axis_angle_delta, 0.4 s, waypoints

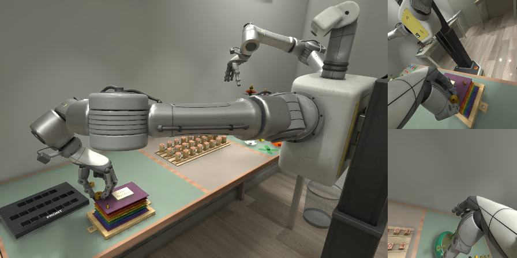R 602 -303 318, 1 0 -100, 87 -49 1, 104, tips 9 -10 133, 25 112 135, 7 113 135, -11 113 131. L 477 528 96, 1 -1 -100, 61 79 0, 17, tips 16 -33 134, 26 -65 135, 7 -68 135, -11 -46 61. Base. Camera -161 834 569, 62 -70 -36, -73 -68 5

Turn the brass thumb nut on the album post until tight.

right position: 0.0 0.0 0.0; rotation: 0.95 0.31 -0.04 0.1
left position: 0.0 -0.1 0.0; rotation: 0.01 0.01 -1.00 46.1; gripper: 0.2; thumb: 0.1 -1.3 -0.4; index: -0.1 0.5 -0.2; middle: -0.1 0.7 -0.2; ring: 0.0 0.0 0.0
base: 0.0 0.0 0.0
